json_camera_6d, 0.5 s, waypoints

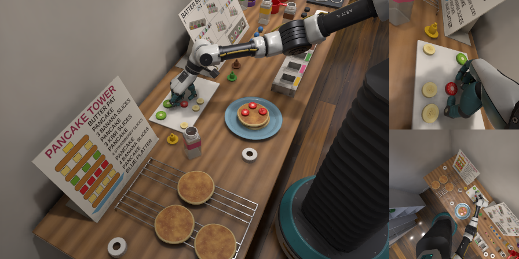R -42 -104 1222, 4 63 78, -84 44 -31, 24, tips 16 19 106, 17 74 108, 6 43 74, -10 41 66, -21 39 59. Base. Camera 1760, -4 -63 -77
{"arm": {"position": [-0.042, -0.104, 1.222], "rotation": [0.542, 0.638, -0.548, -0.839, 0.443, -0.314], "gripper": 0.024, "thumb": [0.016, 0.019, 0.106], "index": [0.017, 0.074, 0.108], "middle": [0.006, 0.043, 0.074], "ring": [-0.010, 0.041, 0.066], "little": [-0.021, 0.039, 0.059]}, "base": [0.000, 0.000, 0.000]}

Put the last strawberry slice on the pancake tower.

{"arm": {"position": [-0.041, -0.094, 1.235], "rotation": [0.542, 0.635, -0.551, -0.839, 0.446, -0.311], "gripper": 0.013, "thumb": [0.017, 0.026, 0.106], "index": [0.017, 0.063, 0.107], "middle": [0.006, 0.043, 0.075], "ring": [-0.010, 0.040, 0.065], "little": [-0.021, 0.039, 0.059]}, "base": [0.000, 0.000, 0.000]}
